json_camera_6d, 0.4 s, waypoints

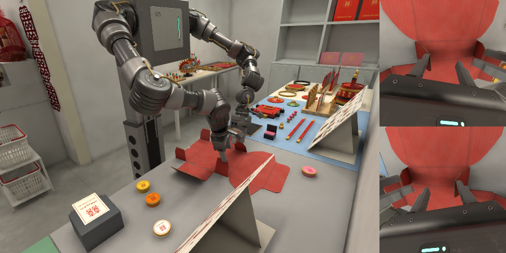R 159 113 894, 28 73 62, -37 68 -63, 63. L 232 66 985, -12 99 11, -70 0 -71, 64. Base. Camera 577, -4 -90 -43
{"right": {"position": [0.159, 0.113, 0.894], "rotation": [0.886, 0.051, -0.461, -0.367, 0.683, -0.631], "gripper": 0.063}, "left": {"position": [0.232, 0.066, 0.985], "rotation": [0.702, 0.162, -0.693, -0.702, -0.004, -0.712], "gripper": 0.064}, "base": [0.000, 0.000, 0.000]}

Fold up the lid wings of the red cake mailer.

{"right": {"position": [0.196, 0.132, 0.818], "rotation": [0.829, 0.067, -0.555, -0.515, 0.479, -0.711], "gripper": 0.110}, "left": {"position": [0.317, 0.056, 0.969], "rotation": [0.770, 0.103, -0.630, -0.633, 0.250, -0.733], "gripper": 0.110}, "base": [0.000, 0.000, 0.000]}
